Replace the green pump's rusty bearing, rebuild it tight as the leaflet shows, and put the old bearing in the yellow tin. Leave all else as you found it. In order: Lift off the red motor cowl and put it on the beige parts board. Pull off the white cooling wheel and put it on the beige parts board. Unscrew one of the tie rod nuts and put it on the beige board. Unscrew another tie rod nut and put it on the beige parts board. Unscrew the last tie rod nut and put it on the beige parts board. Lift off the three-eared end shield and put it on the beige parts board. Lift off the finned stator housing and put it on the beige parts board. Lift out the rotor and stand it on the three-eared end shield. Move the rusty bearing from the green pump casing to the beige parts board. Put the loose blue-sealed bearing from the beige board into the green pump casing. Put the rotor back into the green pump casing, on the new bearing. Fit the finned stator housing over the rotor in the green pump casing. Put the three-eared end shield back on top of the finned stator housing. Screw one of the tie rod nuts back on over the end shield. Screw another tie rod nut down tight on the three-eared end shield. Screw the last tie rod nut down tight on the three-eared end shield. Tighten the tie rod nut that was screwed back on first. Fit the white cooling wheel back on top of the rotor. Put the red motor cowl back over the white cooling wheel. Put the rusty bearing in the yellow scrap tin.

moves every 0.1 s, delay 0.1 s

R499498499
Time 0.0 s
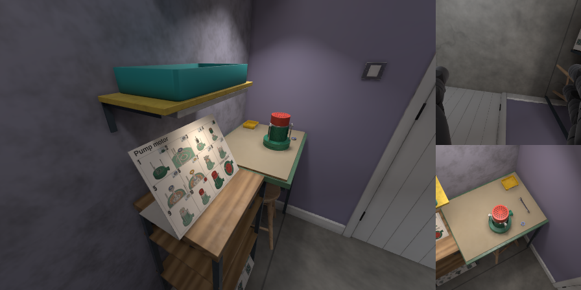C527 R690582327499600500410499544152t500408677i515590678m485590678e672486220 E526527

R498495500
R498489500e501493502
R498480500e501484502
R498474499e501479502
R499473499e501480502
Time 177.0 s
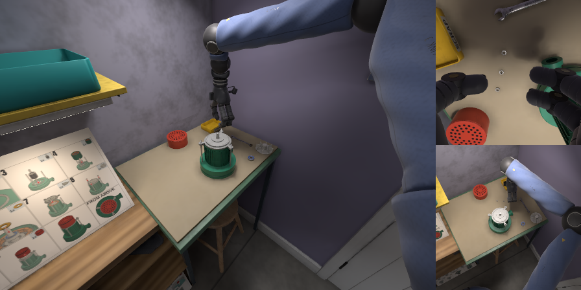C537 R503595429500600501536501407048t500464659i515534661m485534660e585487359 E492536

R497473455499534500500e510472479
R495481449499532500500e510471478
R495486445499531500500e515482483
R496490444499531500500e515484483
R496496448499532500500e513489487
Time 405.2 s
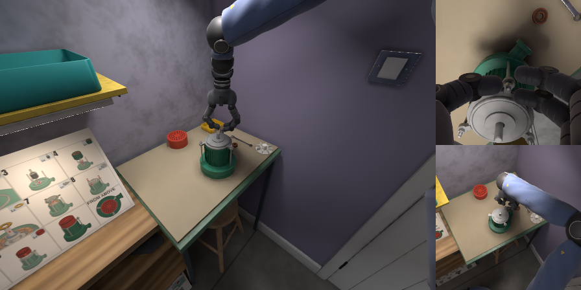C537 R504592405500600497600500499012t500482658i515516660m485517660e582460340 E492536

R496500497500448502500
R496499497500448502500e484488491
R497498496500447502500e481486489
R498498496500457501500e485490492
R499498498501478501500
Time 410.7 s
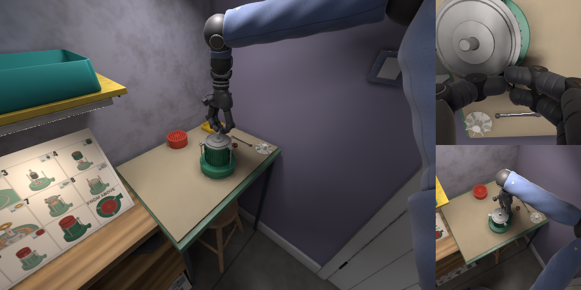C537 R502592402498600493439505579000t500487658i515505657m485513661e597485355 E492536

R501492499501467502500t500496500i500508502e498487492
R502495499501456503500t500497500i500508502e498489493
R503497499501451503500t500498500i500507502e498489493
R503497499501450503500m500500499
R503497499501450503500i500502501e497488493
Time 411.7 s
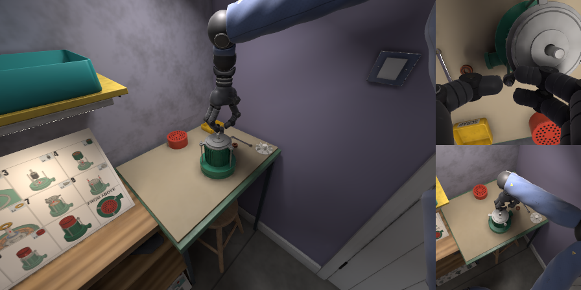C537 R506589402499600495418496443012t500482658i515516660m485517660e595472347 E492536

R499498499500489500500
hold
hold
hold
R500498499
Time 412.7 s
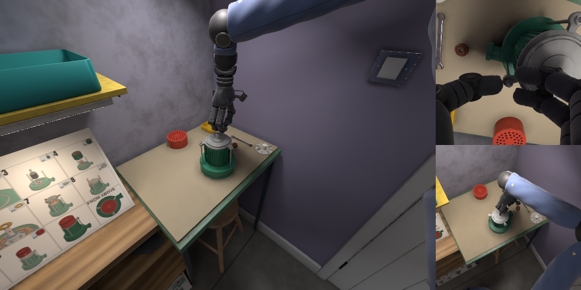C537 R506589402499600495456495410012t500482658i515516660m485517660e594470345 E492536

R499501503501451502500
R499500502501451502500
R498501502500452502500e488490495
R498501502500451503500
R497501502501449503500e486488493
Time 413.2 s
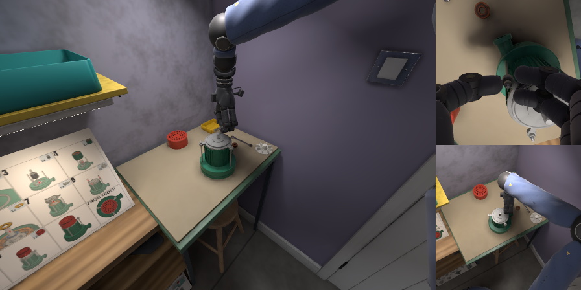C537 R506590404499600495544496410012t500482658i515516660m485517660e587464342 E492536

R496501501501449503500
R495500500501449502500
R496501499501449502500
R496500499501449503500e483489492
R496499498501449503500e482488491
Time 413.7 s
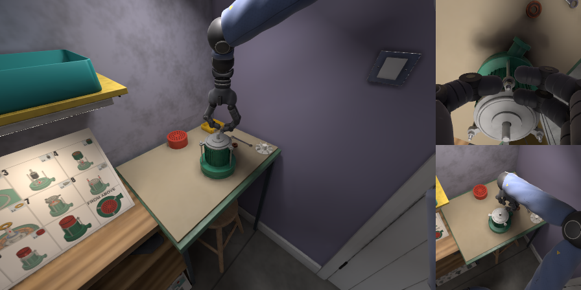C537 R504592405499600495599500485012t500482658i515516660m485517660e579457338 E492536

R496499497501450502500e484490493
R496499497500451502500e490496498
R497499498500462502500e497500501
R499499499500482501500
hold
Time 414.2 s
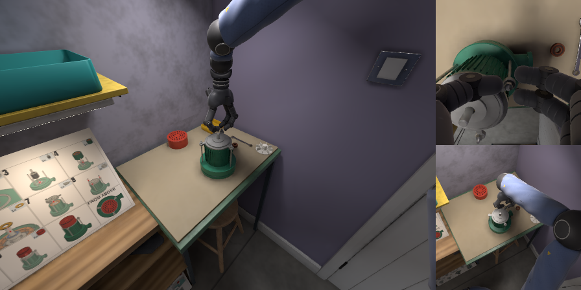C537 R503592405499600495575504566012t500482658i515516660m485517660e572452334 E492536

R499499498500500500500
hold
Rt500505500i500496500m500496500
R499498499500502500500e507507506
Rt500505500i500495500m500496500e510510509
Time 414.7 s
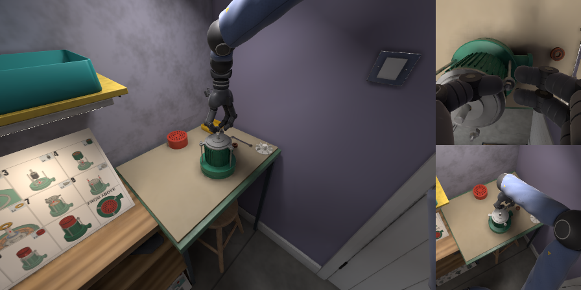C537 R503592404499600495572504569011t500483658i515516660m485516660e572452334 E492536

R500499499500500500500t500504500i500495500m500495500e509509508
Rt500499500i500496500e507508507
R499499499500501500500i500495500m500501500e507509508
R499500500500513499500t500502498i500500499m500498499e519522517
R500500500500532498500t500505498i500499499m500497498e535542531
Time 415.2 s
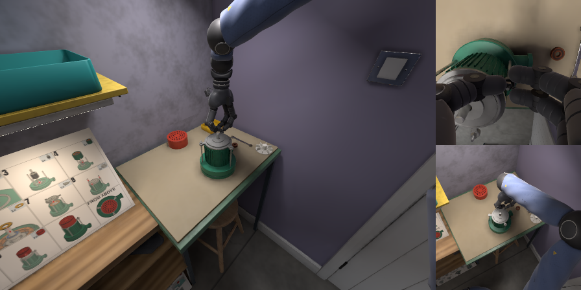C537 R503592405499600495573504568002t500486659i515509660m485512660e577455337 E492536

R502500501499546498500t500506497i500499498m500494497e534543530
R503499501499550497500t500505497i500497498
R502499499499551497500t500506496
R502499498499551497500
R503499498499551497500t500507496i500498500m500493497
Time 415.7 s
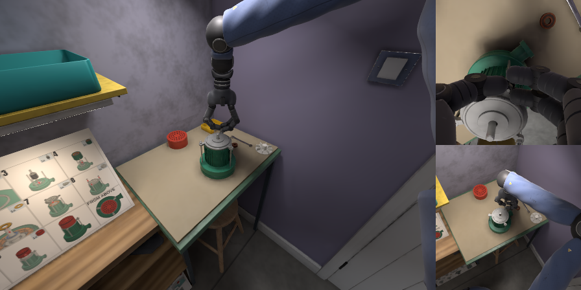C537 R504592405498600495600501496000t500488658i515506657m485513660e591471347 E492536

R503499497499550497500e508514508
R503499496499550497500
R502499496499549497500e506512506
R502499495499546497500t500507496i500499500m500492496e503507503
R501499495499544497500e503506503
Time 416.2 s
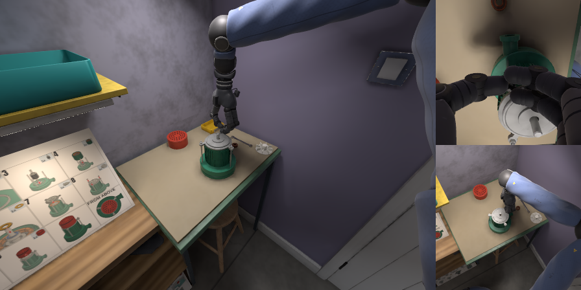C537 R505592404498600494556496417000t500488658i515505657m485513661e596478351 E492536

R500499495499544497500e504510505
R500499495499546497500e505513507
R499499494499547497500e505514507
R499499494499548497500e504514507
R498499495499548497500e504514507
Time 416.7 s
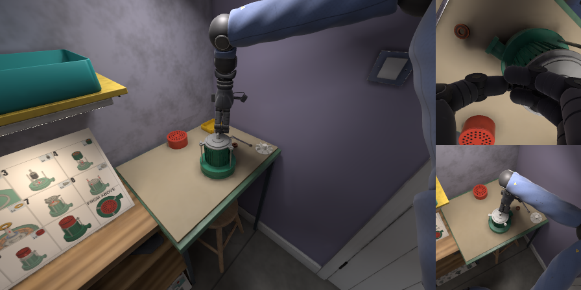C537 R506592403498600494474494404000t500488658i515504657m485513661e599482353 E492536

R497499495498548497500e502513508
R497499496498548497500e501513508
R496499496499548496500e500512507
R496499497499548496500e500513507
R495499497499548496500e500513507
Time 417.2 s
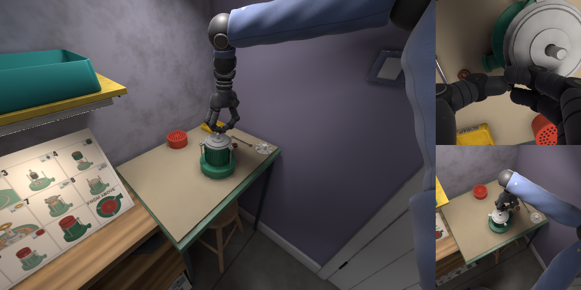C537 R505592401498600493408496461000t500488658i515504658m485513661e600488356 E492536

R495500498499547497500e500512507
R496500499499545497500e497500502
R496500500499545497500e495495499
R496500500499546496500e496502502
R496500501499547496500e498510506
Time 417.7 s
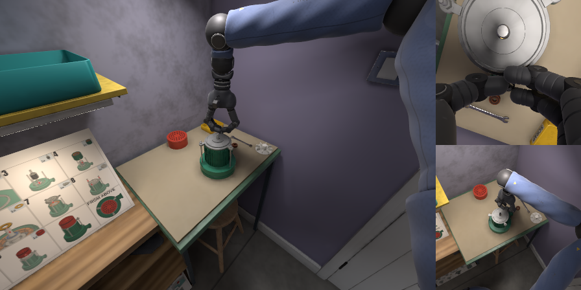C537 R503592401498600492411502545000t500488658i515504658m485513661e599490357 E492536

R497500502499547497500e499512507
R497500502499545497500e497501502
R498500502499536497500e495494498
R499499501499518498500
R499499500500505500500
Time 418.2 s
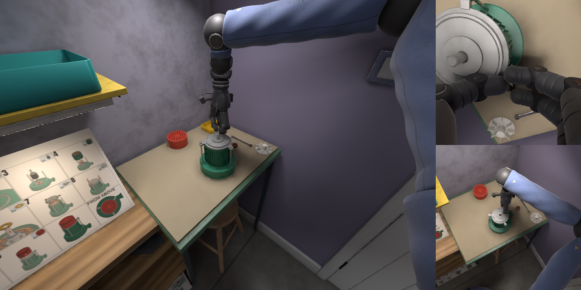C537 R502592402498600491472508596000t500488659i515504658m485513661e598490358 E492536

Rt500507496m500492497
hold
Rt500504498m500495498
Rt500501500m500499500e497494498
R500498499500491500500t500499500i500501500m500502500e494484493
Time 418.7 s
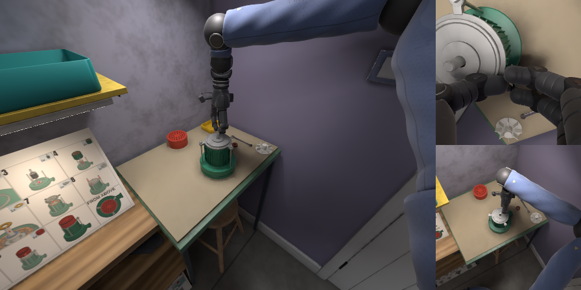C537 R502592403498600491476508597000t500488659i515504658m485513661e598490358 E492536

R500497498501475502500t500497500i500503500m500503500e495482492
R500497496501462503500t500496499i500505500m500505500
R502498496501455504500t500495500i500509501m500505500e499490494
R502498497501453504500t500496500i500509502m500502500e499489493
R502498497501453504500i500507502m500500499
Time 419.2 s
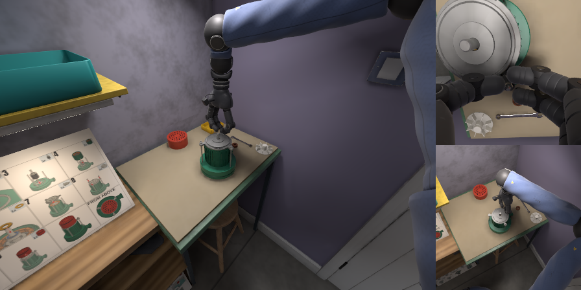C537 R503592402498600491433505574006t500484659i515509658m485517661e596482354 E492536

R502498497501455504500i500504501e498490494
R502499498501456504500e500496497
R502498499501456504500i500502501
R503499500501454504500
R503498500501452504500
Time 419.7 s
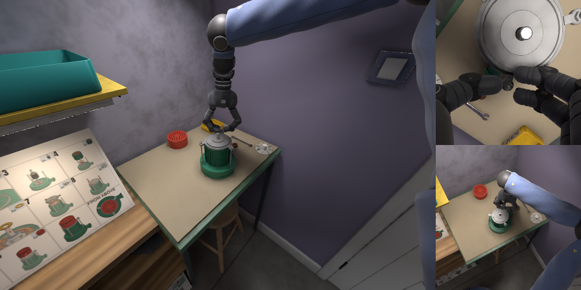C537 R504592401498600492400497498012t500481659i515516660m485517660e596478351 E492536

R502498500501452504500e493489494
R501499500501452504500
R501498501501452504500e491488493
R501499502501451504500
R501498503502451504500
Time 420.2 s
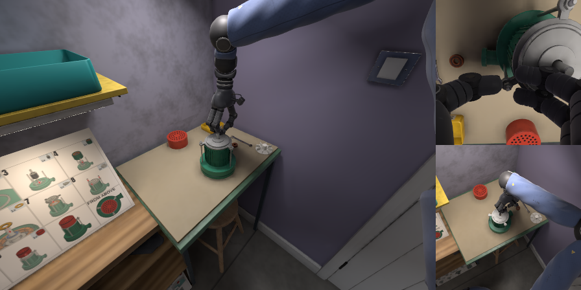C537 R506592402498600491440491421013t500481659i515517660m485517660e593471347 E492536

R500499502502451504500e489487494
R499499502501450504500
R498498502501450504500
R498499502501450504500e486488493
R498498502501449505500
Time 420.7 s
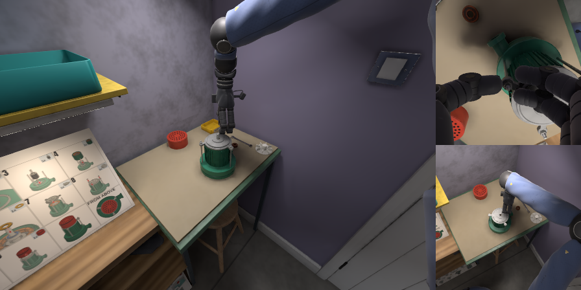C537 R506592404498600491528492404013t500481659i515517660m485517660e587464343 E492536

R497498501501449505500e484488492
R496499501502449504500
R496499500502449504500
R496499500501449505500e482488492
R496499499501450505500e486492495
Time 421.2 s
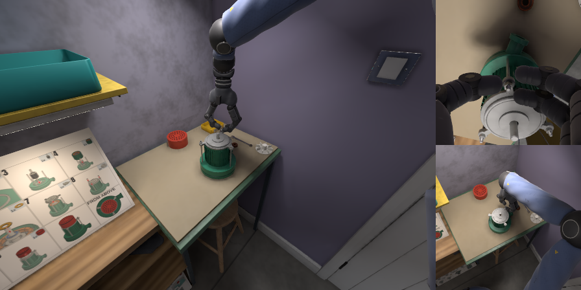C537 R504592405499600491595499468013t500481659i515517660m485517660e577456338 E492536

R495500498501451504500e492498500
R496500498501452504500e497502502
R497499498501452504500e499502502
R497498497501462503500
R498498498500482502500
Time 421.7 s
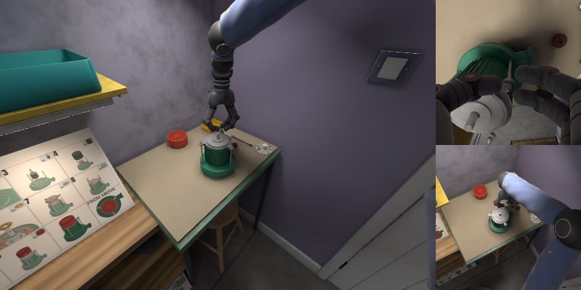C537 R503592405498600491582506556013t500481659i515517660m485517660e573453336 E492536

R498498498500496501500
hold
hold
R499499499500501500500t500506500i500495500m500495500e505507507
R499499499500502499500e508510509
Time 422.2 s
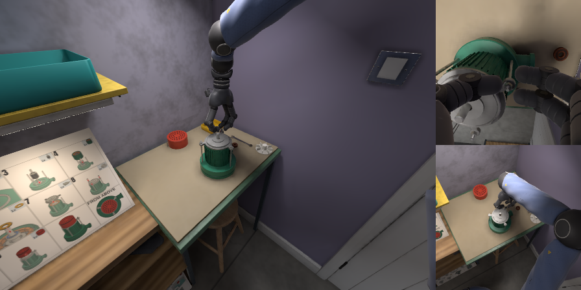C537 R502592404498600491572508569013t500481659i515517660m485517660e572453335 E492536

Ri500495500m500495500e508510509
R499499499500499500500t500504500i500495500m500495500
R499499499500500500500t500504500i500495500m500495500e507508507
R499499499500505499500t500500499i500499499m500499499e509511509
R501499500500523498500t500502497i500499498m500496497
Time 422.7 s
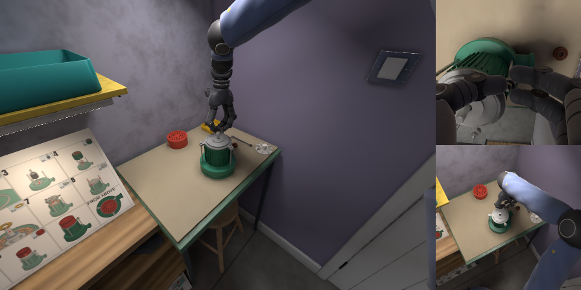C537 R502592405498600491573508568001t500487660i515510660m485512661e576456338 E492536

R502500500499542496500t500505495i500498497m500494496
R502499500498552496500t500506495i500497498
R503499500499553495500t500507496i500496499m500493497e514518513
R503499499499552495500
R503499498499551495500
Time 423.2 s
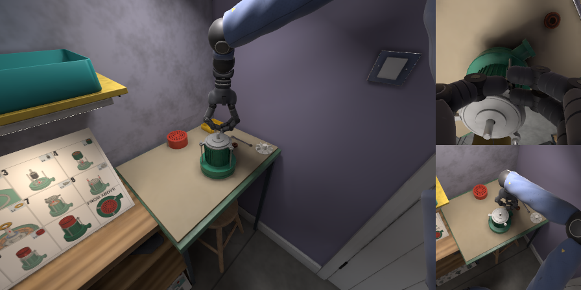C537 R504592405498600491600503502000t500487658i515506657m485512660e584464343 E492536

R503499498498550495500m500491496e512516510
R503499497498550495500
R502499496499550495500
R502499496499550495500e510516509
R501499495498550495500e508514508
